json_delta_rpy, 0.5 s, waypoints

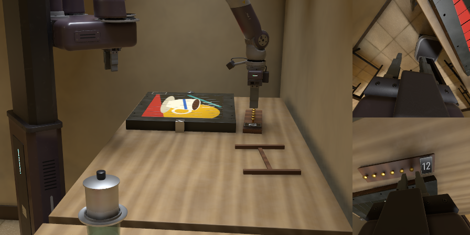R 545 -260 85, 0 0 -100, -70 -72 0, 23. L 281 327 159, 0 1 -100, 0 -100 -1, 50. Base. Camera -529 -1384 456, 53 80 -26, 83 -55 0

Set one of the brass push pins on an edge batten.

{"right": {"position": {"x": -0.9, "y": -0.3, "z": -52.5}}, "left": {"position": {"x": 0.0, "y": 0.2, "z": -0.1}}, "base": {"forward": 0.0, "left": -0.1, "turn_left": 0.0}}
